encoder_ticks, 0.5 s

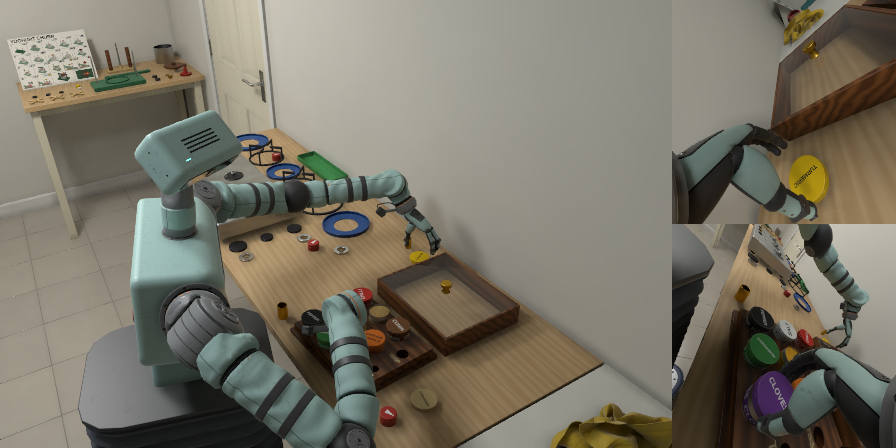R joints 48 53 -50 135 81 -79 37, 347 -67 72, 0 0 -100, 38 93 0, 51, tips 13 6 105, 20 70 105, 5 70 105. L joints 65 42 -34 41 105 -75 -27, 668 302 46, 0 0 -100, -71 70 0, 70, tips 13 2 105, 20 -81 105, 5 -81 105. Torso joints 254. Base. Camera 117 -1016 969, 19 84 -51, 97 -25 -4
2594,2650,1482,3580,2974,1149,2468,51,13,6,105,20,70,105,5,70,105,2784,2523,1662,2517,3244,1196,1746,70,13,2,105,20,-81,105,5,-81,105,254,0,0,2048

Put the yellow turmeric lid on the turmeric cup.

2573,2644,1474,3571,2949,1162,2450,52,13,5,105,20,72,105,5,71,105,2775,2486,1671,2451,3232,1232,1677,46,13,-11,105,20,-67,105,5,-67,105,254,0,0,2048
